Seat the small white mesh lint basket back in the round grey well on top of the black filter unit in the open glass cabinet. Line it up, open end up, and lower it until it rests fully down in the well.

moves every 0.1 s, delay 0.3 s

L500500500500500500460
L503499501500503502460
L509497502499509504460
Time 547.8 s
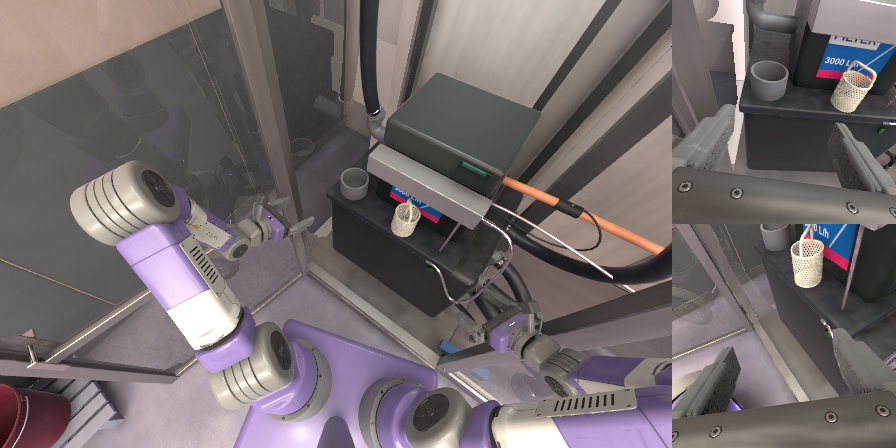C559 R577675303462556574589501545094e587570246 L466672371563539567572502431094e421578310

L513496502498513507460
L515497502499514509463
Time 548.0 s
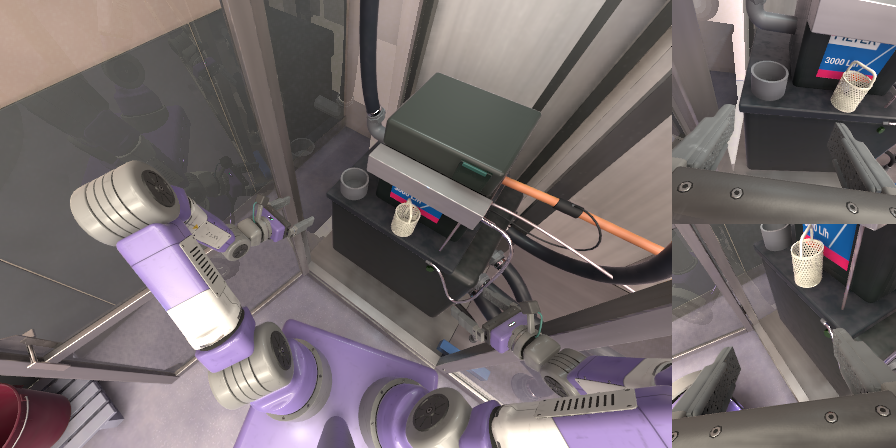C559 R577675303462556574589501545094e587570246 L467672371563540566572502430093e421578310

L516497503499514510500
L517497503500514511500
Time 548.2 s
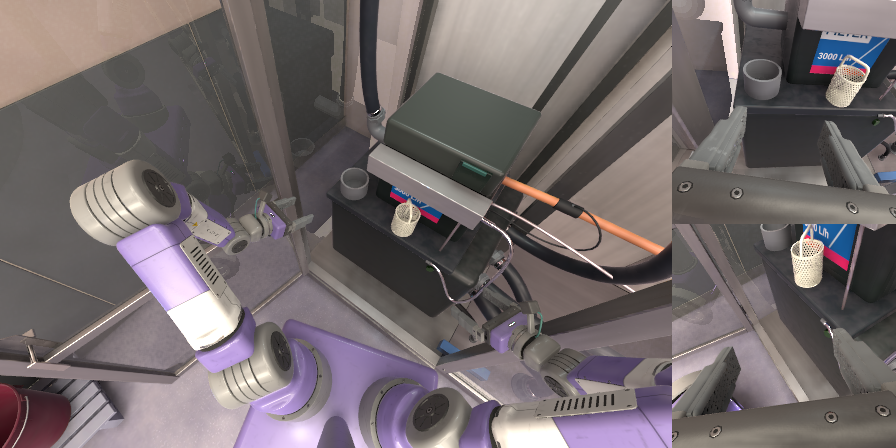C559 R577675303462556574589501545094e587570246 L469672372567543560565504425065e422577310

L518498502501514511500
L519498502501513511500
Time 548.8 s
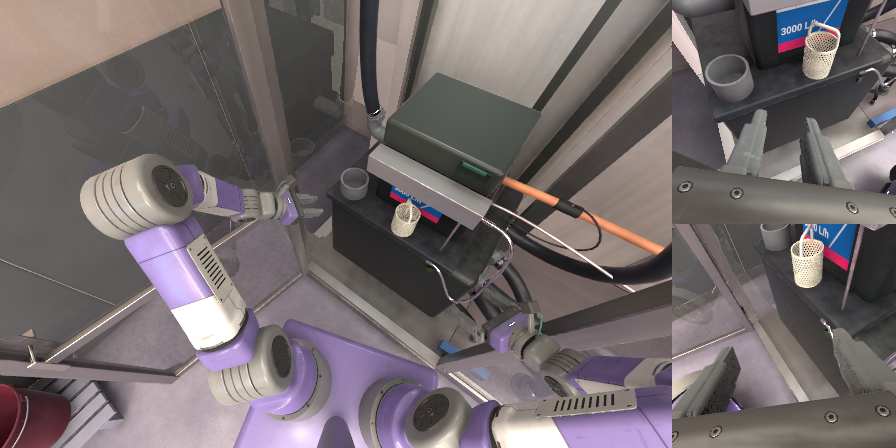C559 R577675303462556574589501545094e587570246 L481670374570560539536517408035e428573310

L522502503506512511500
L522503502507512511500
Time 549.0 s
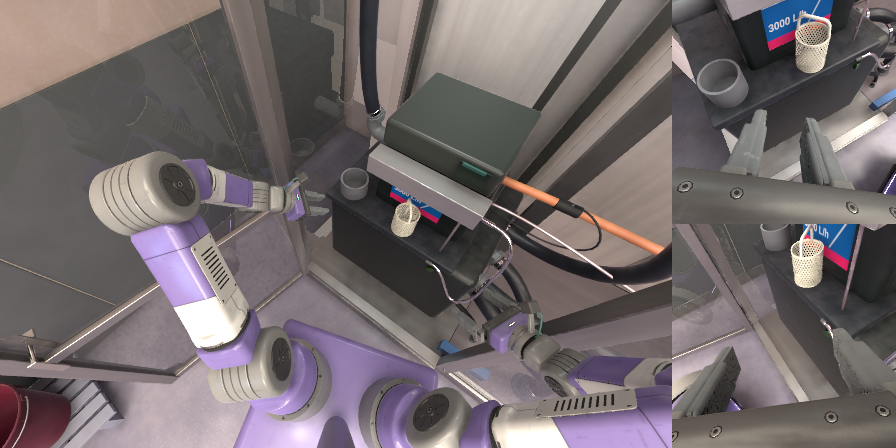C559 R577675303462556574589501545094e587570246 L485670374568565534525523406035e431573310

L522504502508512511500
L523505502508511511500
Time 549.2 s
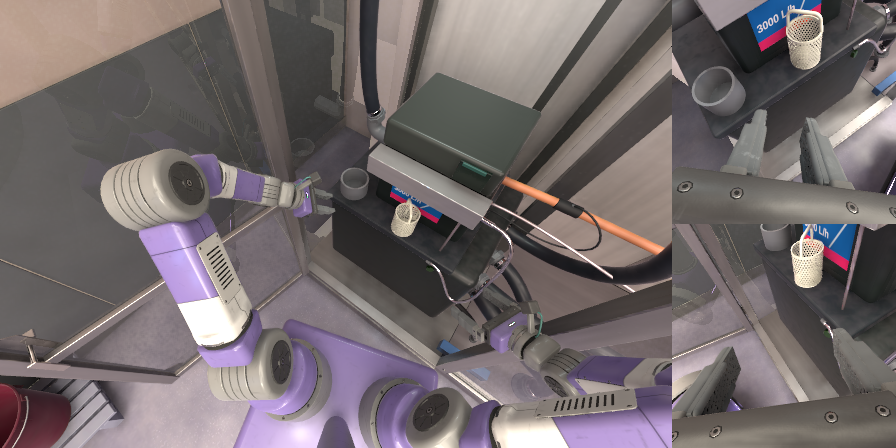C559 R577675303462556574589501545094e587570246 L490670375565569530513529405035e434572311

L524506503509511510500
L525506503510510510500
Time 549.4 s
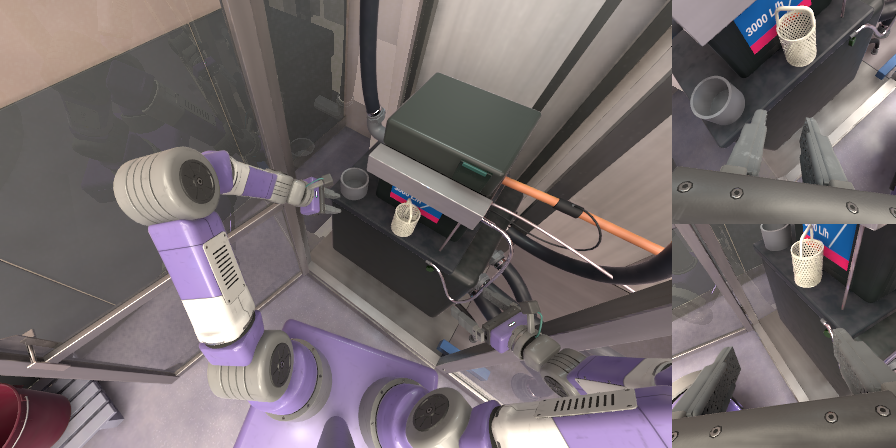C559 R577675303462556574589501545094e587570246 L495671375562573529502535406035e437572313

L526506502510509510500
L526506503511509510500
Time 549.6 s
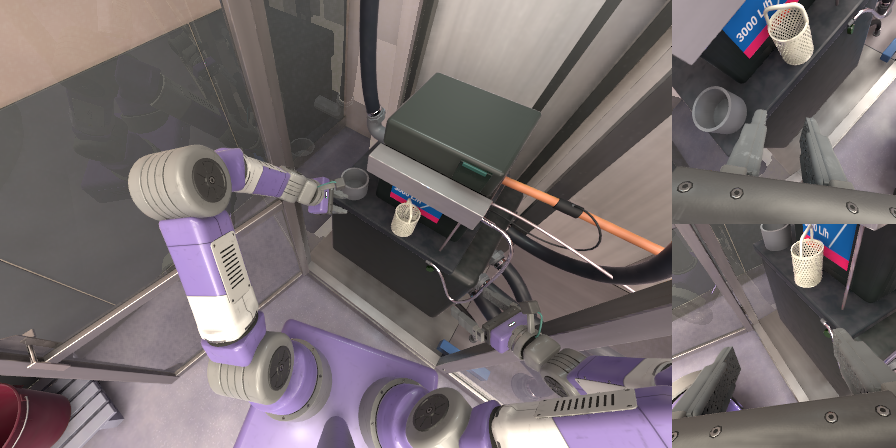C559 R577675303462556574589501545094e587570246 L501672376558576528491541409035e441572314

L526507503512509511500
L526506502512508510500
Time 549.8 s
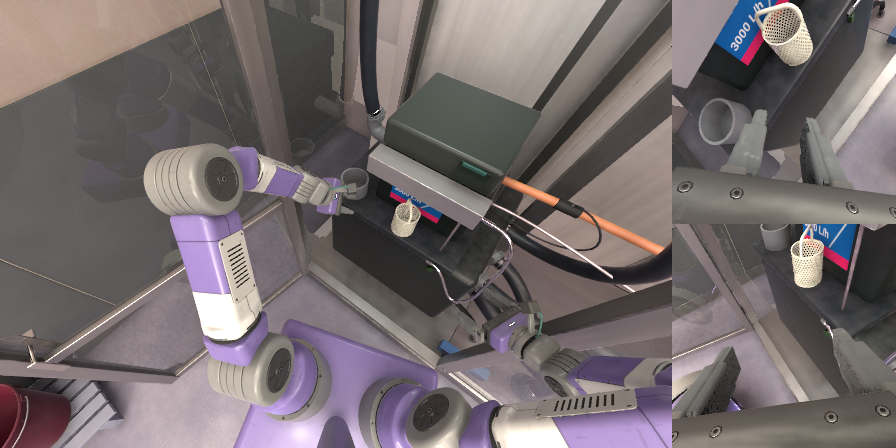C559 R577675303462556574589501545094e587570246 L506673377554578530480547414035e445573316

L525506502512507510500
L524507502513507510500
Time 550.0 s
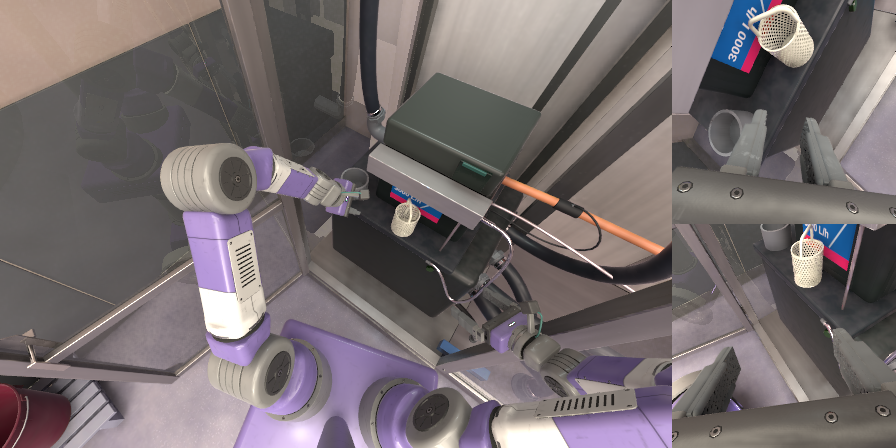C559 R577675303462556574589501545094e587570246 L512675377550580533470552420035e450573317

L524508501514507509500
L523508500514507508500
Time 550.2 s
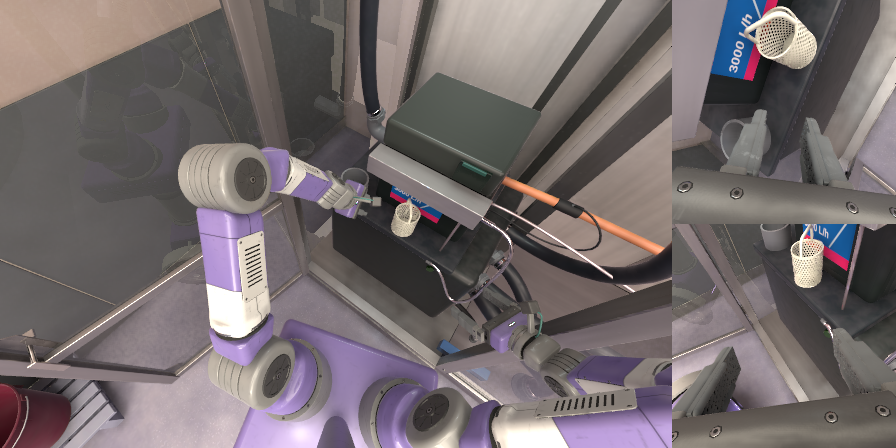C559 R577675303462556574589501545094e587570246 L518676378546580538462556427035e455574318

L523508500513507508500
L523508500514507507500
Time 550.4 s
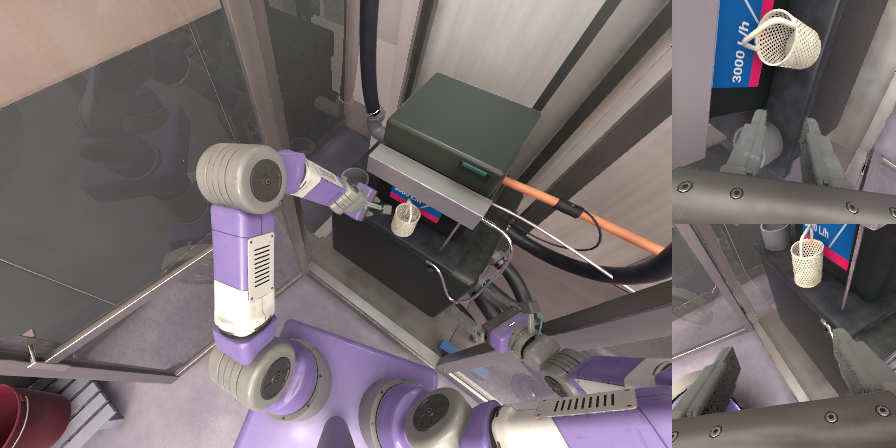C559 R577675303462556574589501545094e587570246 L523678378542579544453560436035e460575320

L524509500515508505500
L524509500515509504500
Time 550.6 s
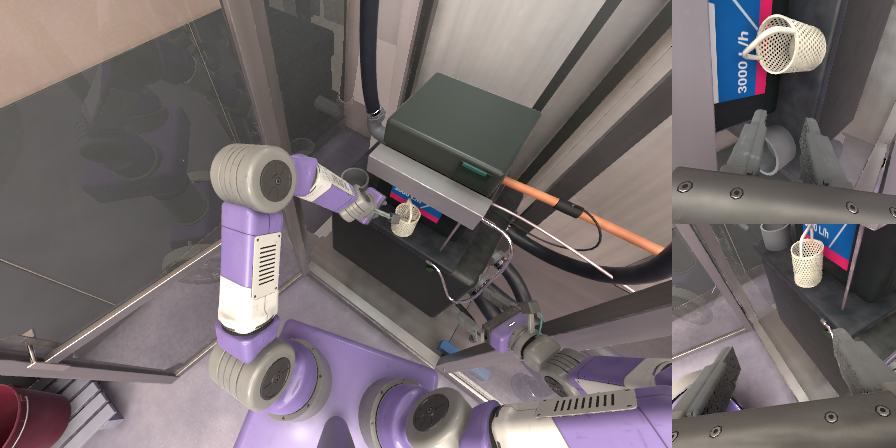C559 R577675303462556574589501545094e587570246 L528680378540577550446564445035e463577322

L524509500515509502500
L524508499515509501500
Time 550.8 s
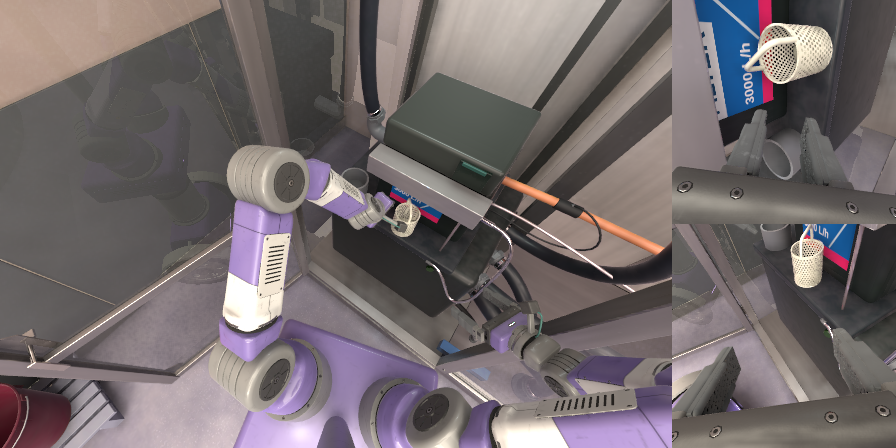C559 R577675303462556574589501545094e587570247 L534682378539573556440566455035e468580323

L522508500514509499500
L522508500514510498500
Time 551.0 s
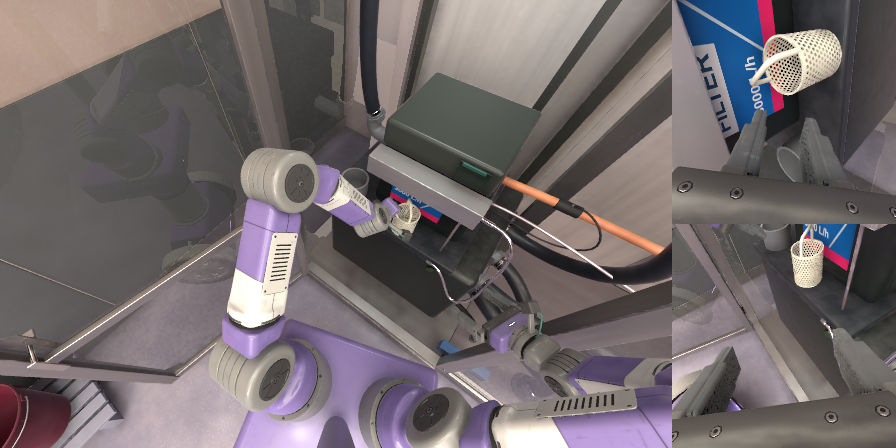C559 R577675303462556574589501545094e587570246 L539684378541568561435569468035e471584326

L519508499513509498500
L515506498511507498500
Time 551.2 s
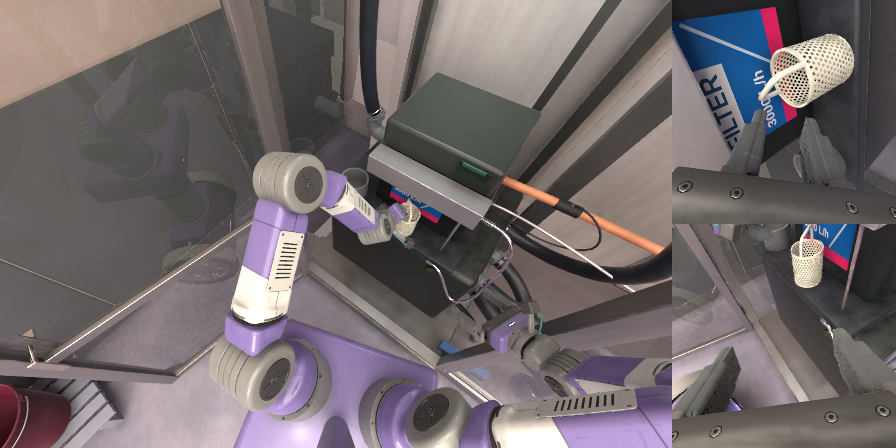C559 R577675303462556574589501545094e587570246 L544686378546561565433572480035e474588329

L509504499508504499500
hold
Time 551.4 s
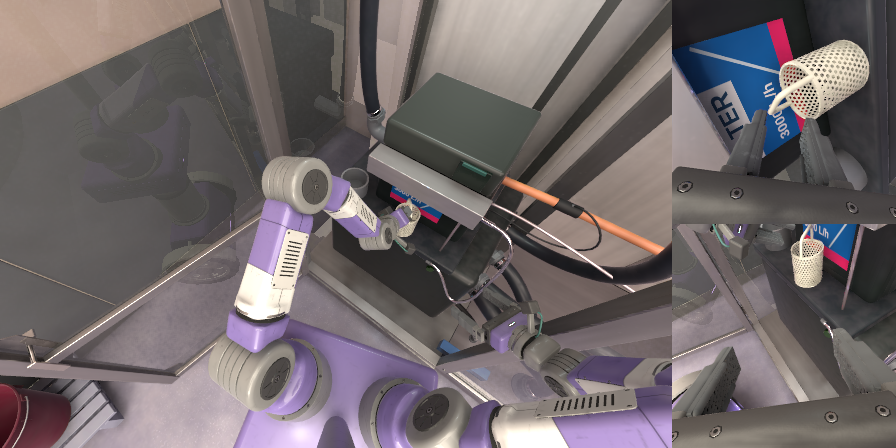C559 R577675303462556574589501545094e587570246 L549687378552553567433574493035e476593332

hold
hold
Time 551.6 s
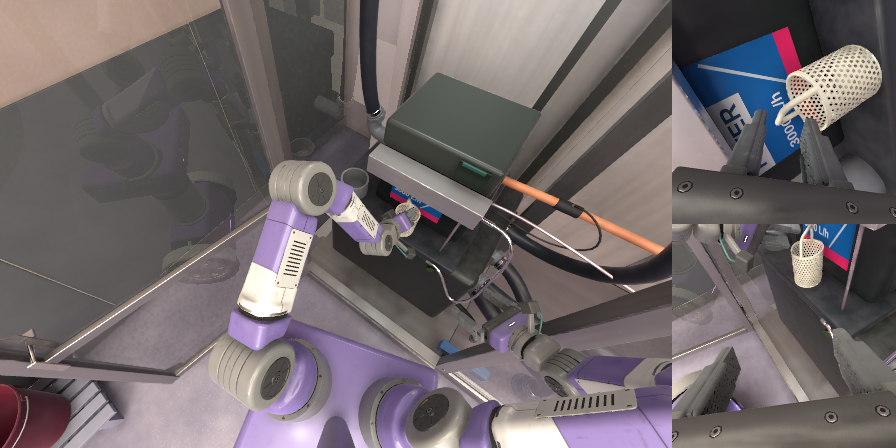C559 R577675303462556574589501545094e587570246 L552689378555547569434575502035e478598334

hold
hold
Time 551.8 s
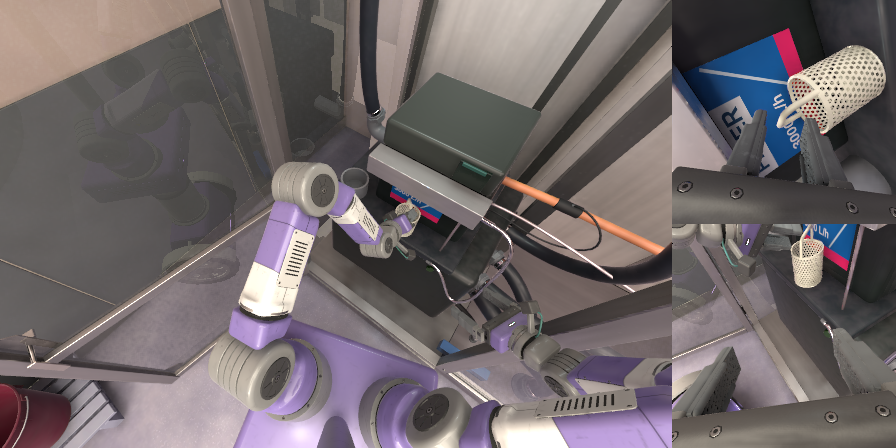C559 R577675303462556574589501545094e587570246 L553689378556546569434575504035e479599334

hold
L499500501
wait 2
L501500501
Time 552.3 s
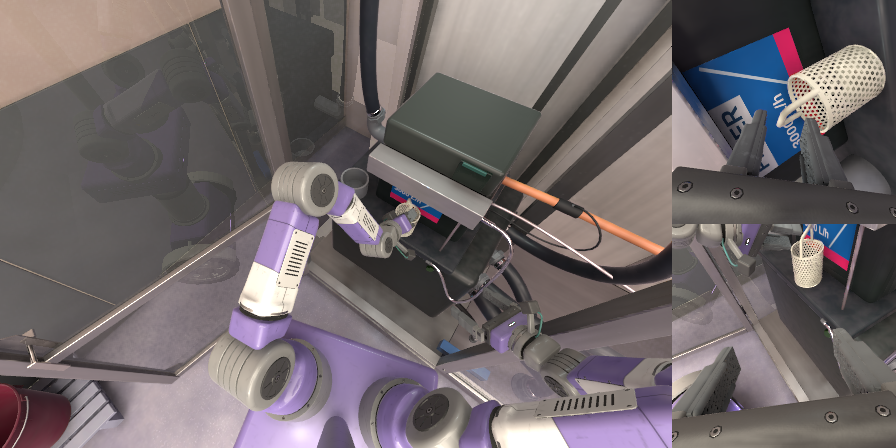C559 R577675303462556574589501545094e587570246 L552689378556546569434575503035e479599334

L503502506
L505504511
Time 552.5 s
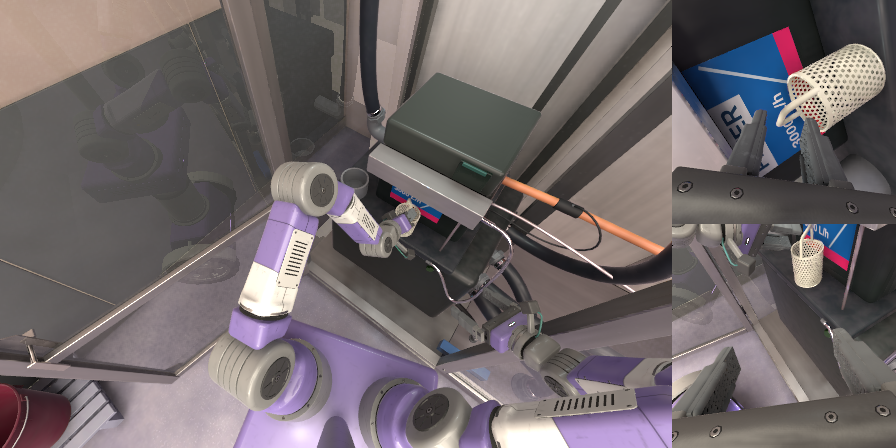C559 R577675303462556574589501545094e587570246 L552689378556546569434575503035e479599334

L507506516500501501500
L510507519
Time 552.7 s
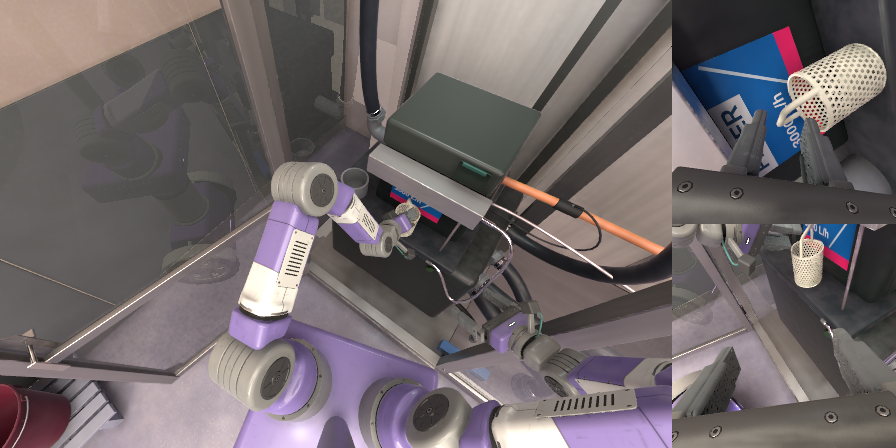C559 R577675303462556574589501545094e587570246 L553689379556546569434575503035e479599334

L509506518
L508505515
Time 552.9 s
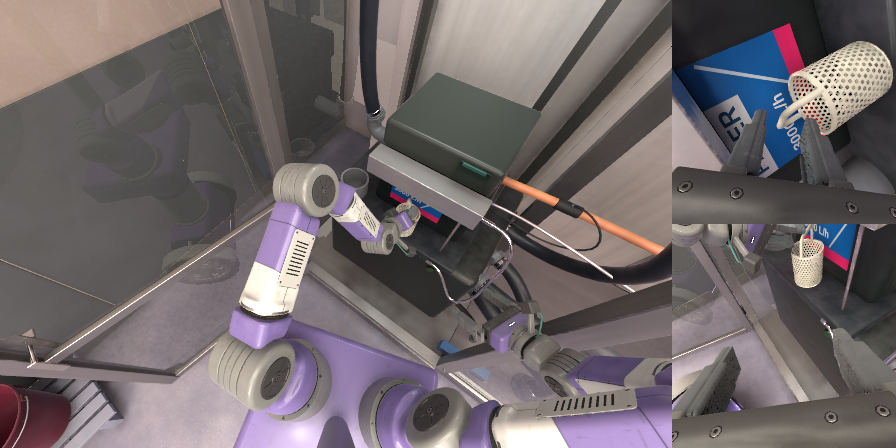C559 R577675303462556574589501545094e587570246 L554690382556546569434575504035e479600335

L506504513
L505504510
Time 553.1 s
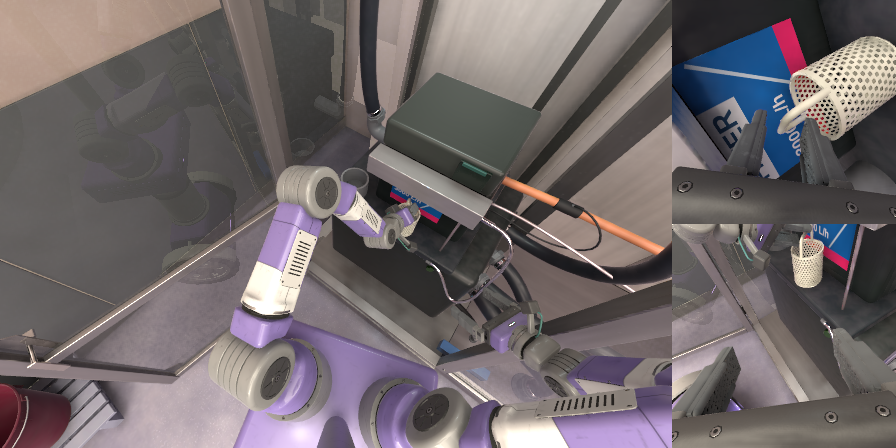C559 R577675303462556574589501545094e587570246 L556692386556546569433574504035e481603335

hold
L501501501
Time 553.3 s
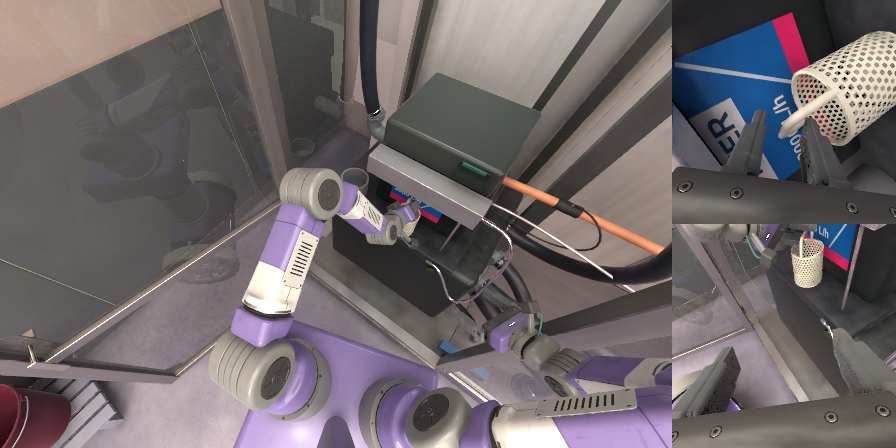C559 R577675303462556574589501545094e587570246 L558693389556546569433574504035e482605336

hold
L500500500501500500472
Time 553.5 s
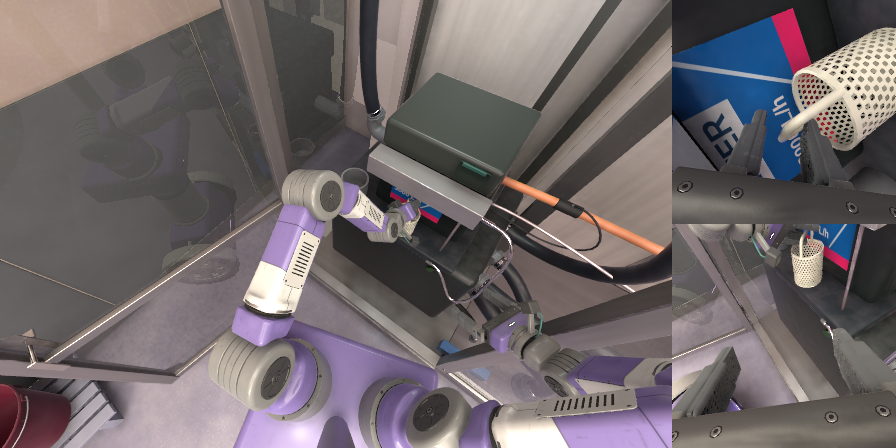C559 R577675303462556574589501545094e587570246 L559693391556546569433574504035e482607336

hold
L500500500500500500500
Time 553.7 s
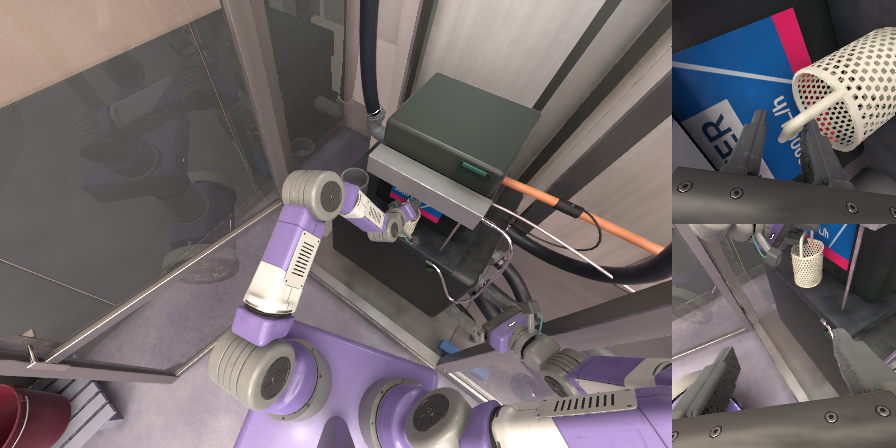C559 R577675303462556574589501545094e587570246 L559694391556546569433574504035e482607336

hold
hold
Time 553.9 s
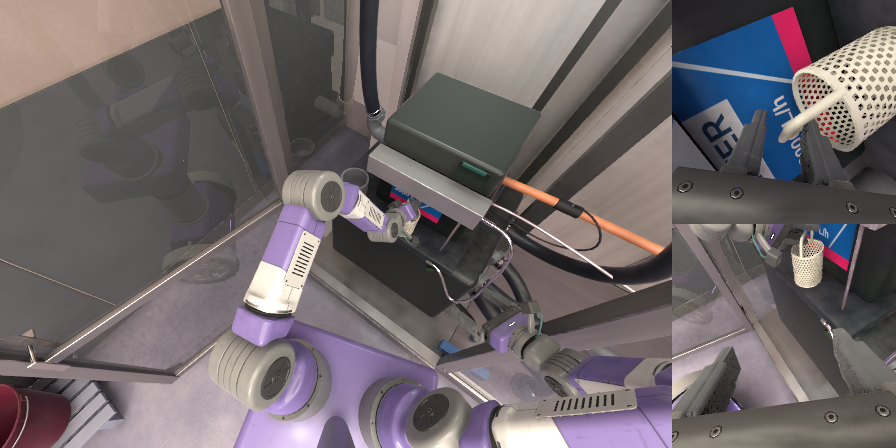C559 R577675303462556574589501545094e587570246 L559693391556546569433574505035e482607336

hold
hold
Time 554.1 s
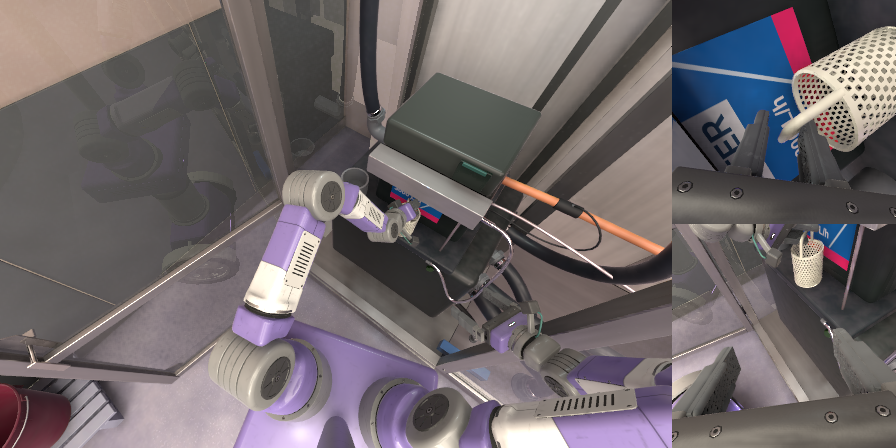C559 R577675303462556574589501545094e587570246 L559693391556546569433574505024e482607336

hold
hold
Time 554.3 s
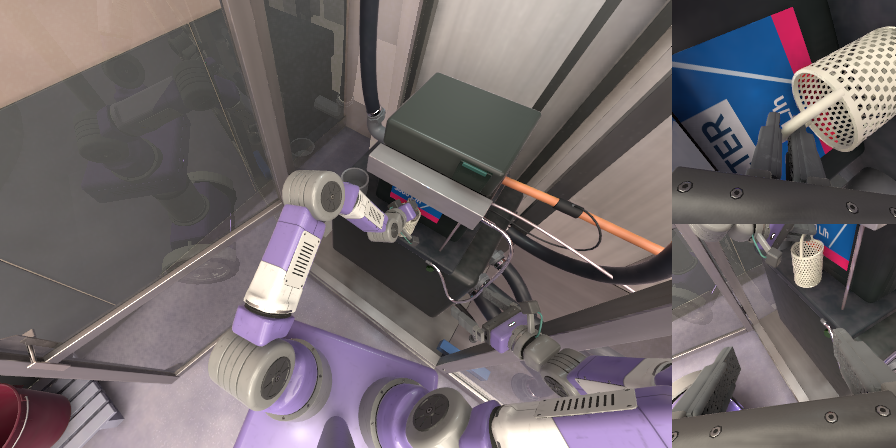C559 R577675303462556574589501545094e587570246 L559694391556546569433574504011e482607336

L500500500500500500490
hold
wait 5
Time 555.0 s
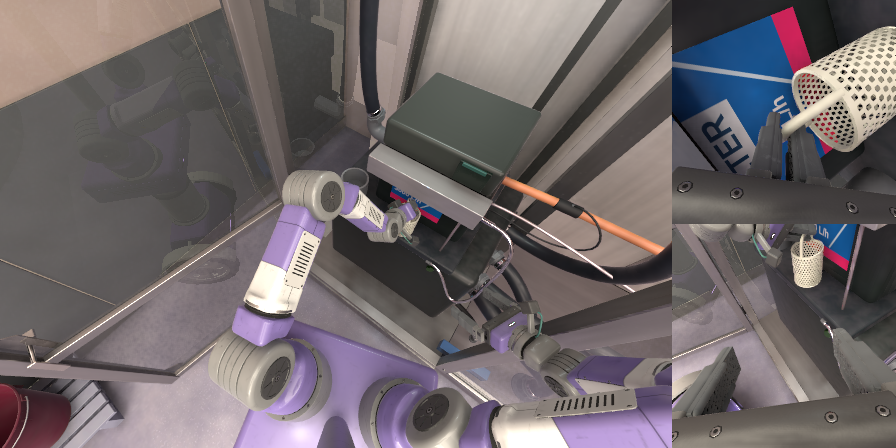C559 R577675303462556574589501545094e587570246 L559694391556546569433574504011e482607336

hold
L501500499
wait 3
L495497501
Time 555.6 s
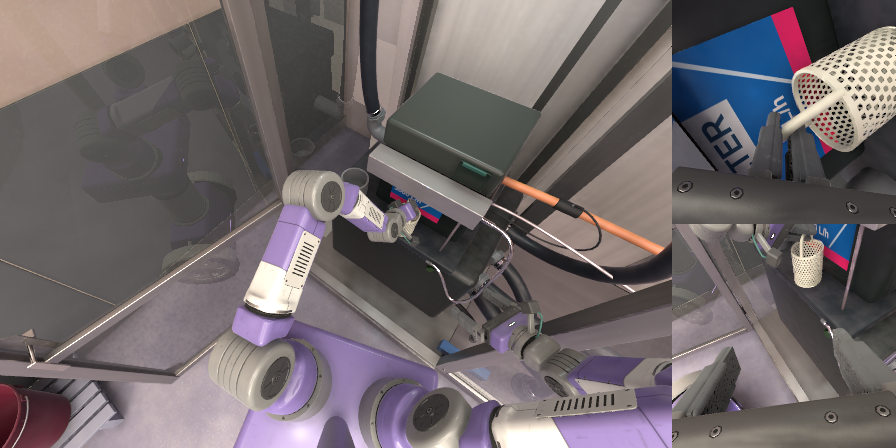C559 R577675303462556574589501545094e587570246 L559694391556546569433574504011e483607336

L489494502
L482491503
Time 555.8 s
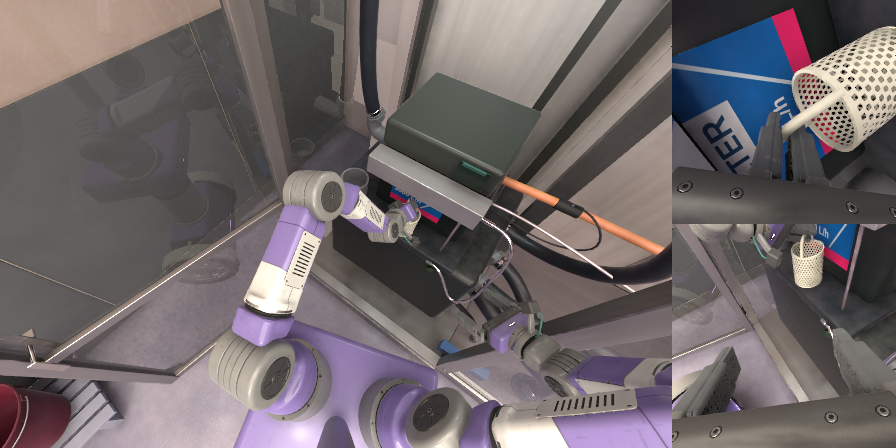C559 R577675303462556574589501545094e587570246 L559694391556546569433574504011e483607336

L476489504500499500500
L471487505
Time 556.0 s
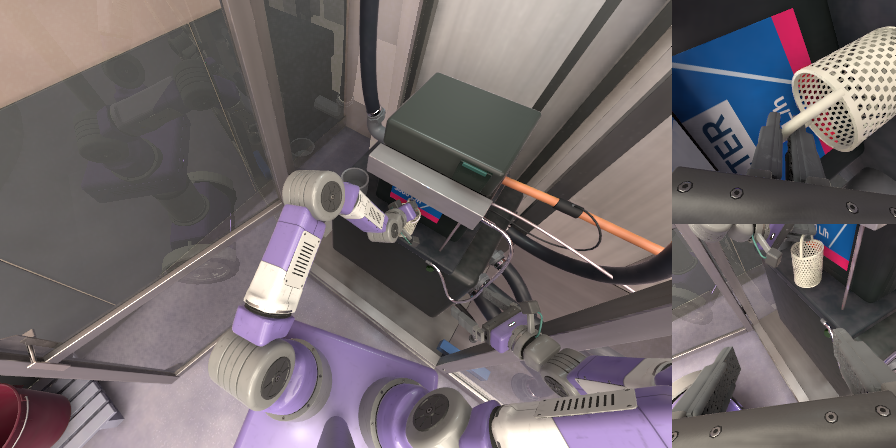C559 R577675303462556574589501545094e587570246 L558693391556546569433574504011e482607336

L468486506500499500500
L466486507500499500500
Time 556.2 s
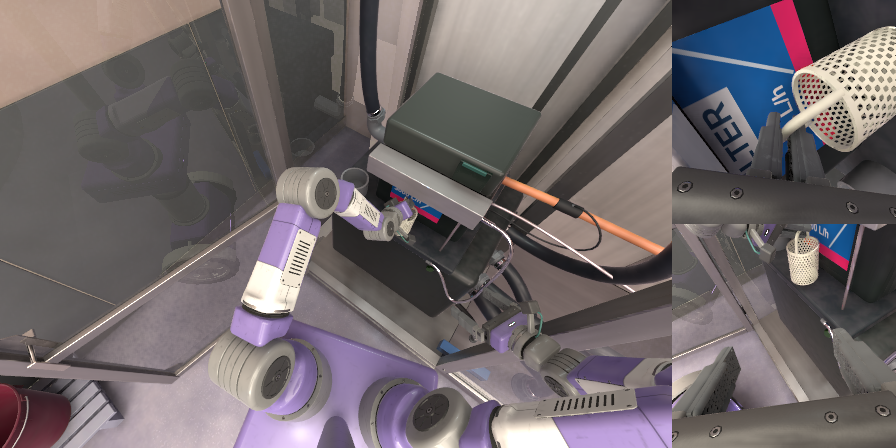C559 R577675303462556574589501545094e587570246 L554691392556546569433574504011e479605337

L466487508500499500500
L467487509500499500500
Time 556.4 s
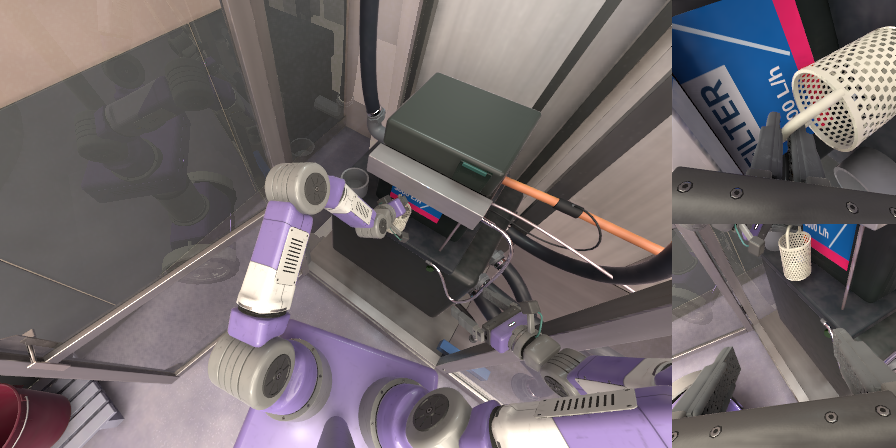C559 R577675303462556574589501545094e587570246 L548688393555546570433574504011e474601337

L467487510500499500500
L467487512500499500500
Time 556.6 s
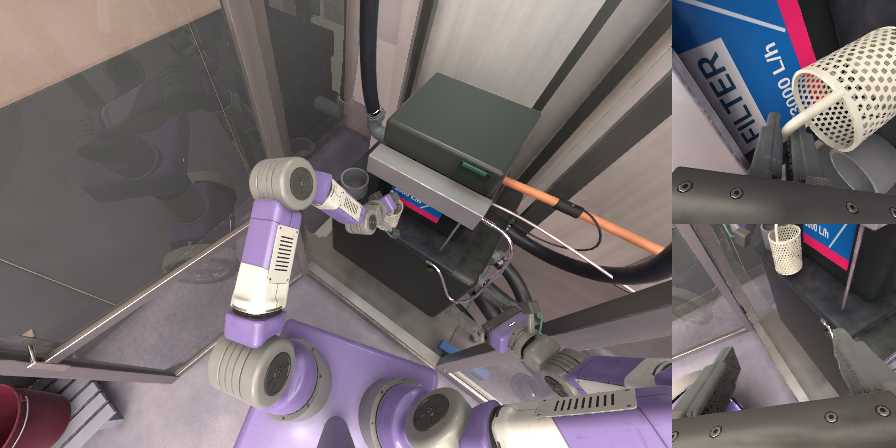C559 R577675303462556574589501546094e587570246 L540685394555546570433574503011e467598336

L469486515500498500500
L471486518
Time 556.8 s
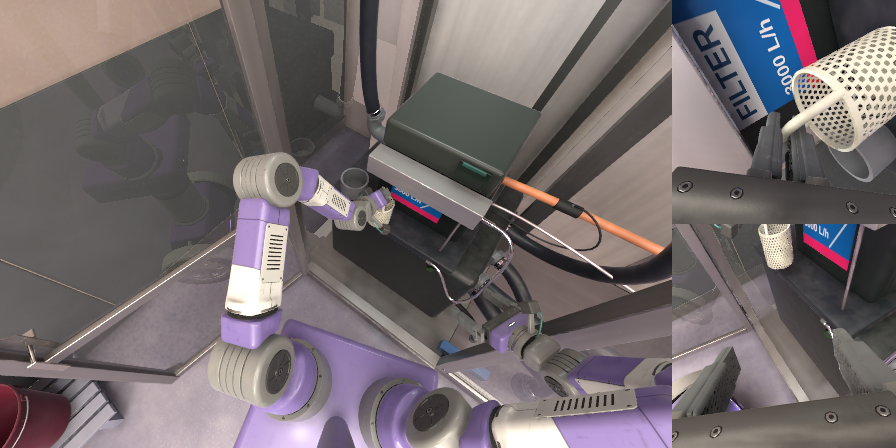C559 R577675303462556574589501546094e587570246 L533682396554546570433574503011e461595335

L474486522500499500500
L478488526
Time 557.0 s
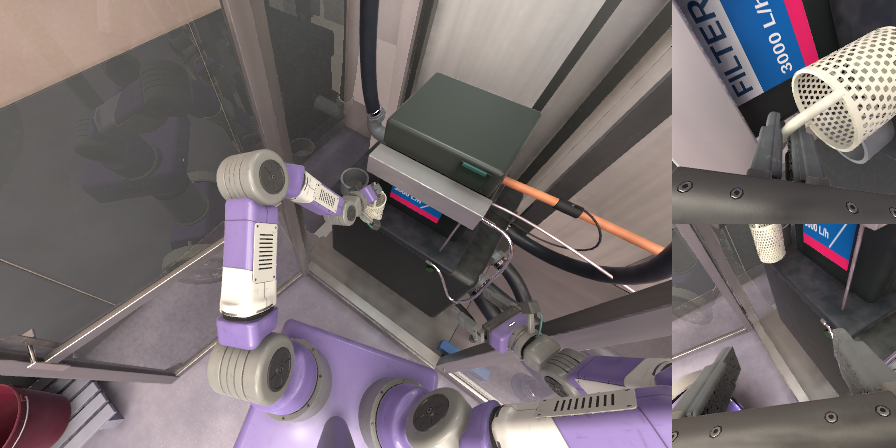C559 R577675303462556574589501546094e587570246 L526680399554546571433574502011e455593334

L483490530501498500500
L490493533
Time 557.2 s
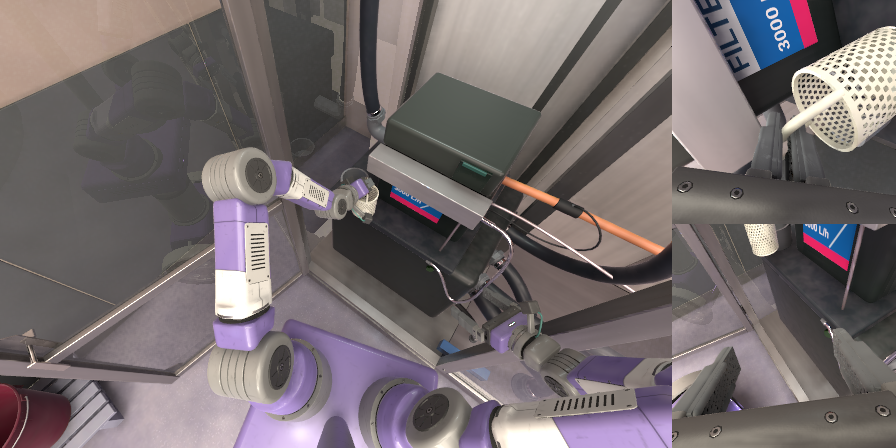C559 R577675303462556574589501545094e587570246 L519676403553546571433574501011e450591333

L496497535500498500500
L501499536500498500500
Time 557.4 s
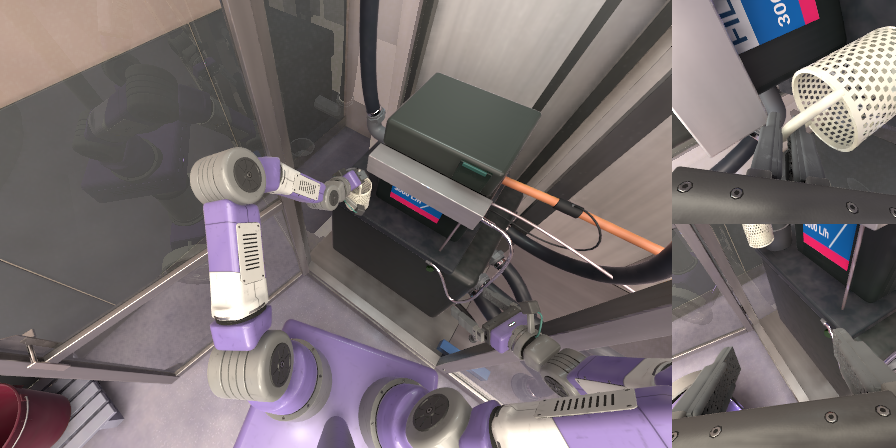C559 R577675303462556574589501545094e587570246 L514674408552546572433574501011e446591332

L505500535500498500500
L506501531
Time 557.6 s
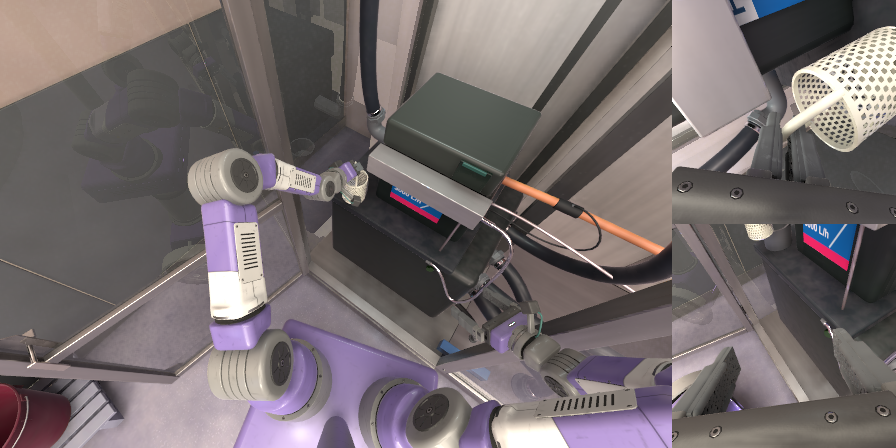C559 R577675303462556574589501545094e587570246 L512672416551546573433574500011e445593333

L505501526500499500500
L503501519500498500500
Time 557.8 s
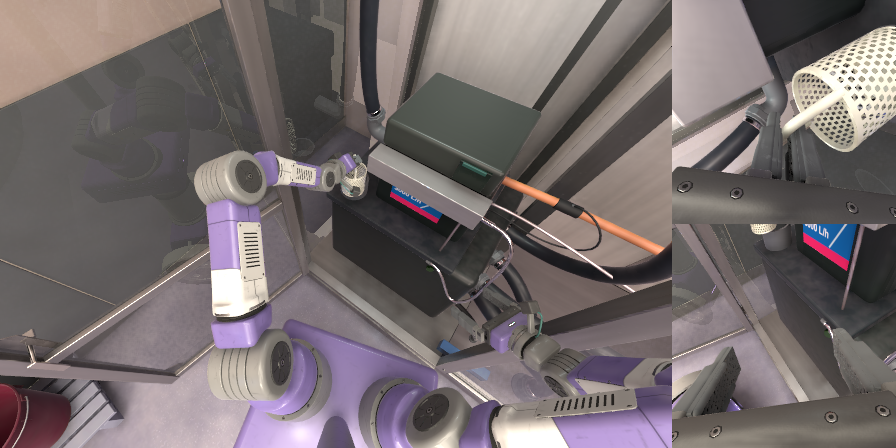C559 R577675303462556574589501545094e587570246 L512672424550546573433574499011e447597336

L503500512
hold
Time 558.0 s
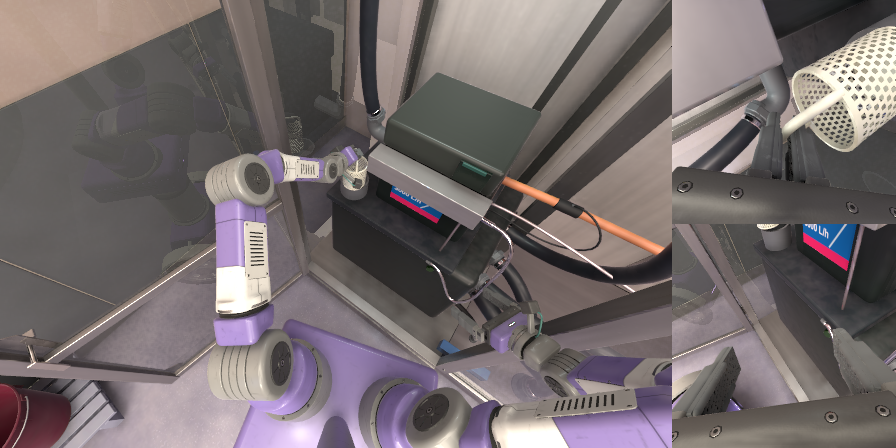C559 R577675303462556574589501545094e587570246 L513672431549546574433574498011e449601338

L500500501
hold
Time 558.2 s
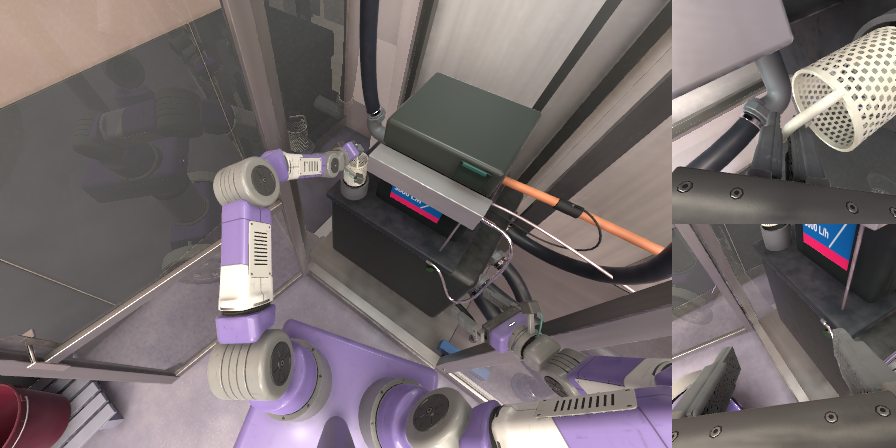C559 R577675303462556574589501545094e587570246 L514672436548546574433574497011e451604339

hold
L500505501
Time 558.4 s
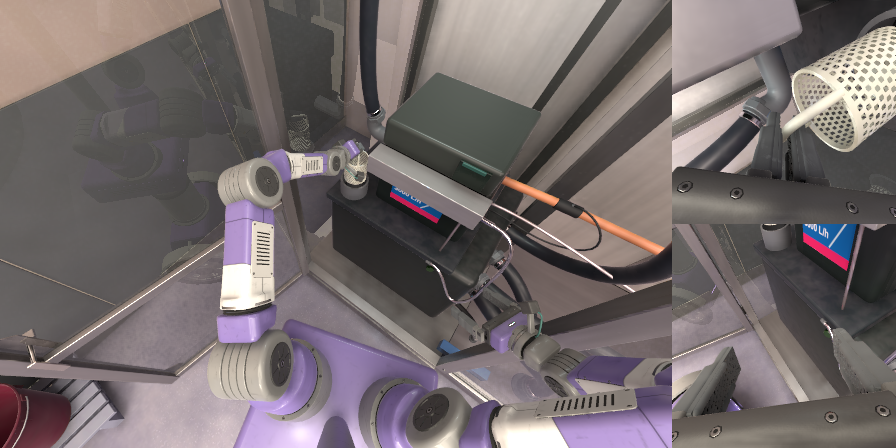C559 R577675303462556574589501545094e587570246 L514672437548546574433574497011e452605340

L500510502
L500513502
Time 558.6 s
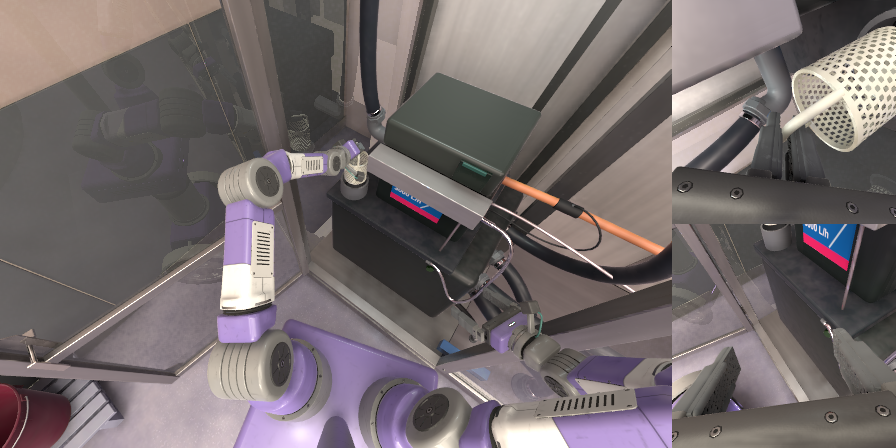C559 R577675303462556574589501545094e587570246 L514672437548546575433574497011e452605340

L500513501
L500516500
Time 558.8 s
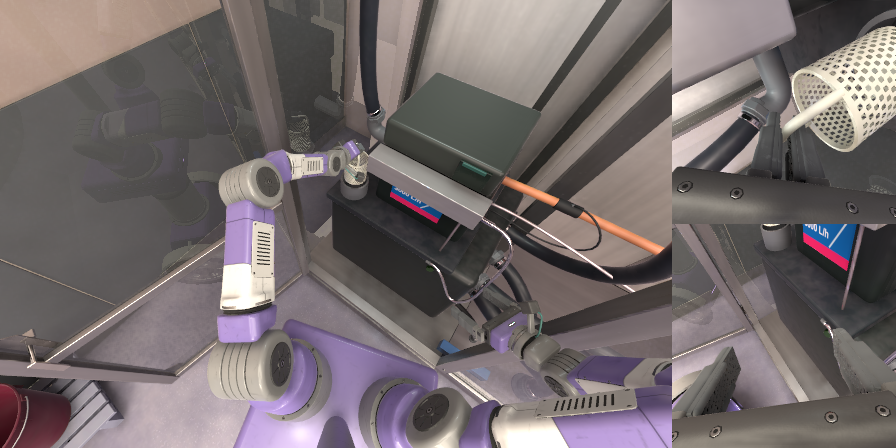C559 R577675303462556574589501545094e587570246 L514674437548546574433574497011e452606340

L500519500
L500523499
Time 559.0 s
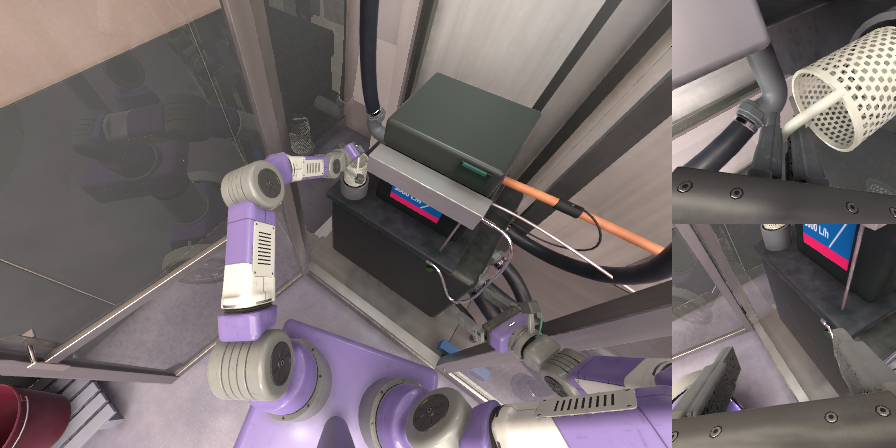C559 R577675303462556574589501545094e587570246 L514677438548546574433574497011e452608341

L500523499
L500519500
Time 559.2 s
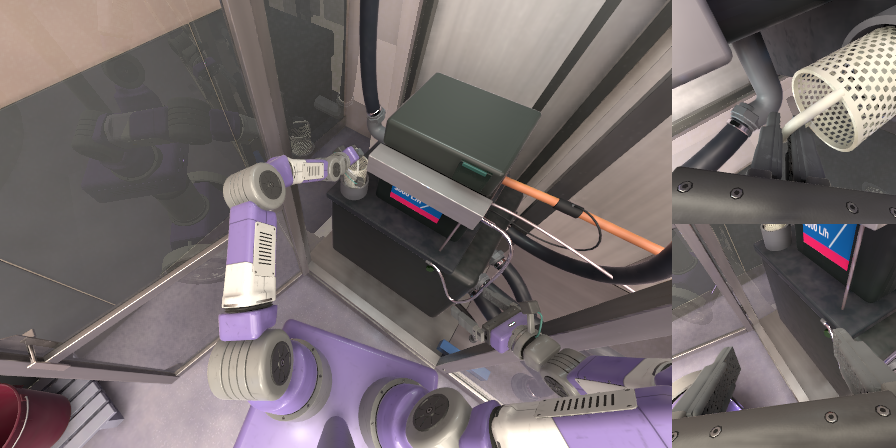C559 R577675303462556574589501545094e587570246 L514681438548546575433574497011e452611342

L500514500
L500510500
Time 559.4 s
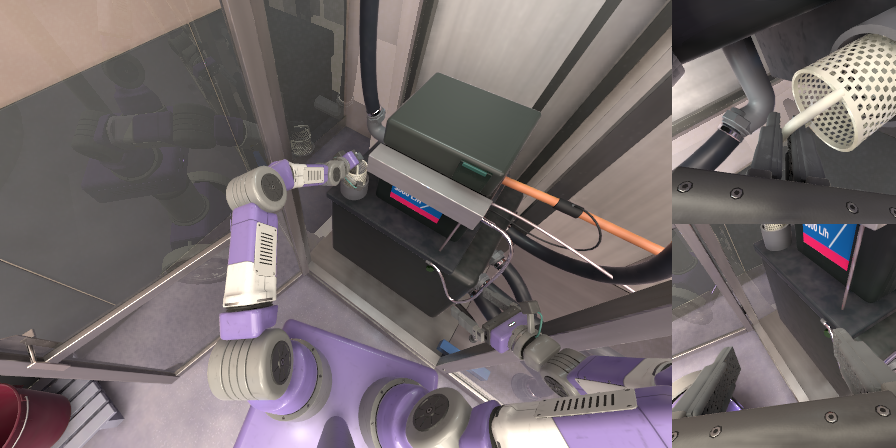C559 R577675303462556574589501545094e587570246 L514686437548546574433574497011e452615343

L500508500
hold
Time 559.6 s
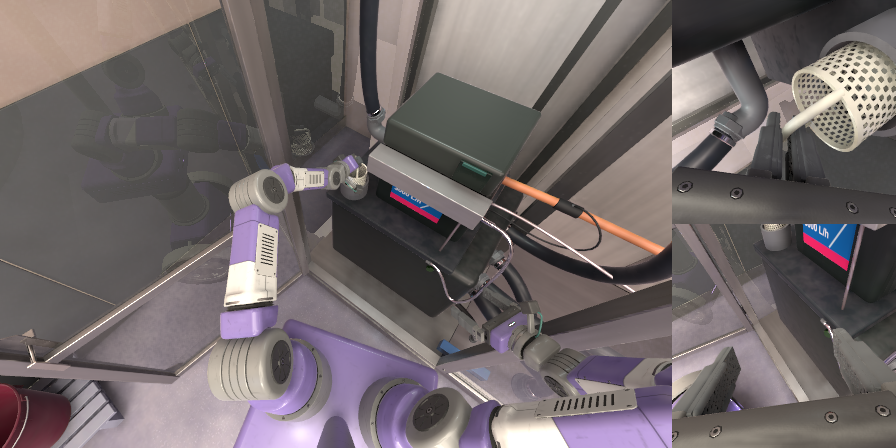C559 R577675303462556574589501545094e587570246 L514690438548546575433574497011e452618344

L500501500
hold
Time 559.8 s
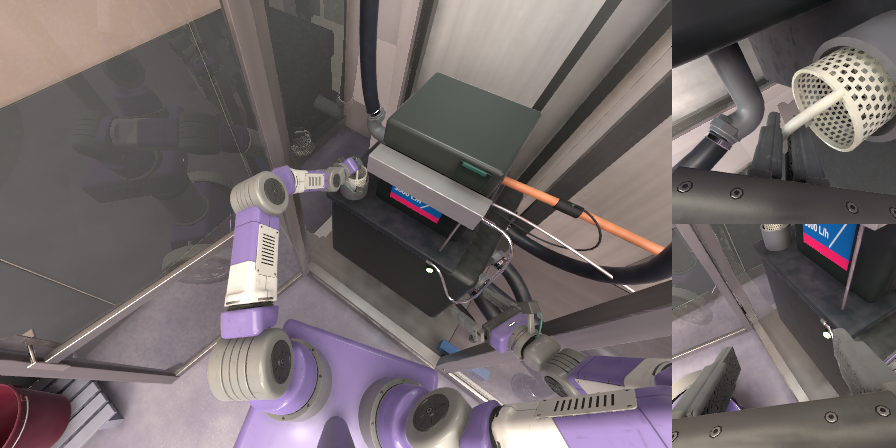C559 R577675303462556574589501545094e587570246 L514692438548546574433574497011e452620344

hold
L500501500500500500525
